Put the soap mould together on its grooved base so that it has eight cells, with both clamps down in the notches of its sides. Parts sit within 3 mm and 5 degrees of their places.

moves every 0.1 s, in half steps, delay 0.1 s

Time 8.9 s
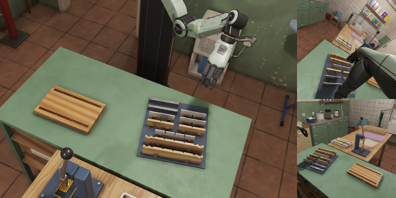C550 R597750495500600500447500415115t519487648i527625649m505626650r484626645e566745577

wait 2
Ri501500500m501500500r500488501
Ri502500500m502500500r500451492
Ri503500500m502500500r502429465
Rm502500500r503438437
Rr503470443
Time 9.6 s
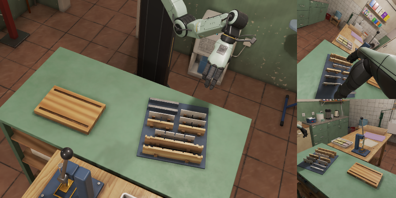C550 R597750495500600500447500415115t519487648i529625649m507626650r483578637e566745577

hold
Rr500500491
Ri500499500r500500498
R489500495t500504501i500494501m500496500
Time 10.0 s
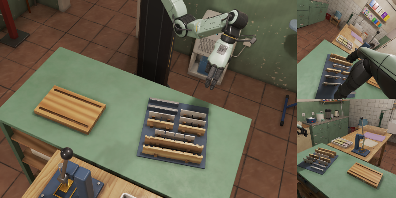C550 R597750495500600500447500415115t519487647i530625649m508626650r486548581e566745577

R471500486t500507501i500491501m500493500
R449500476500498500500t500510501i500489500m500490500
R428500465500496500500t500510500i500489500m500489500
R412500459t500511500i500489500m500489500
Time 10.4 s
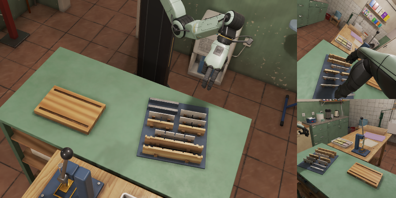C550 R591750492500600500447500415104t520494649i530615650m508619650r486548580e563746575

R406500458500498500500t500511500i501490500m500489500
R404500462500496500500t500511500i500489500m500489500
R404498464500496500500t500511500i500489500m500489500
R401500466500496500500t500511500i500489500m500489500
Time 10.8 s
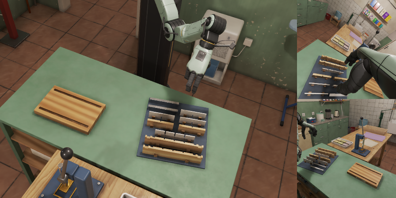C550 R570750483500600500450500414077t520507649i531602650m508605650r486548580e552748570

R401500470t500510500i500489500m500489500
R398500473498498500500t500510500i500489500m500489500
R398498475498496500500t500509500i500489500m500488500
R398500481t500509500i500489500m500488500
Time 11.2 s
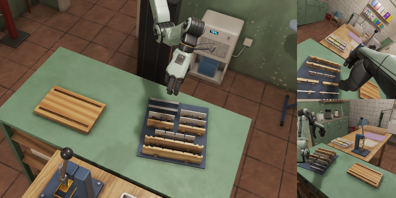C550 R548750476500600500452500412051t520520649i531588650m508591650r486548580e539750566

R397500483500498502500t500510500i500494500m500489500
R397500487500496502500t500510500i500495500m500495500
R396500491500496500500t500499500i500498500m500499500
R396500495t500506499i500494499m500496499r500500498
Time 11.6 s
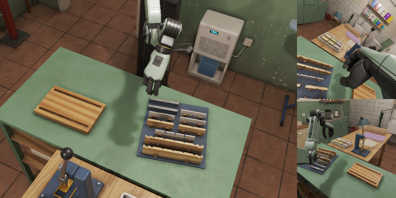C550 R525750473500600500454500411028t520531649i531578650m508578650r486548580e526751564

R396498497500498500500t500501500i500499500m500498500r501500500
R397500501500496500500i500499500m500499500
R397500505t501509498i499497499m500496499r500500499
R396500509498496500500t500502500i500502500m501500500r499500500
